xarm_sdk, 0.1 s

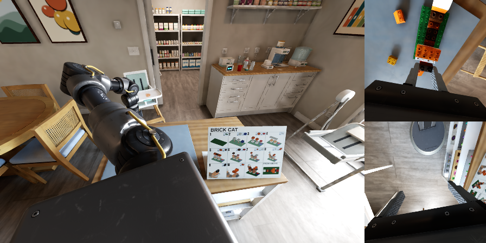R 364 -130 370, 0 0 -100, 0 100 0, 110. L 50 775 144, 0 0 -100, 5 100 0, 31. Base. Head 67 39. Camera 83 79 690, 30 72 -63, 92 -39 0
right.set_servo_cartesian([363.9, -129.5, 369.5, 180.0, 0.0, -180.0])
right.set_gripper_position(850)
left.set_servo_cartesian([50.4, 775.4, 143.9, 179.9, 0.0, 177.4])
left.set_gripper_position(236)
base.move(0.0, 0.0, 0.0)
head.move(67.1, 38.9)

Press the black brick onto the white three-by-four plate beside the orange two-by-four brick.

right.set_servo_cartesian([364.5, -129.1, 369.3, 180.0, 0.0, -180.0])
left.set_servo_cartesian([49.2, 776.0, 138.1, 180.0, -0.1, 177.5])
left.set_gripper_position(0)
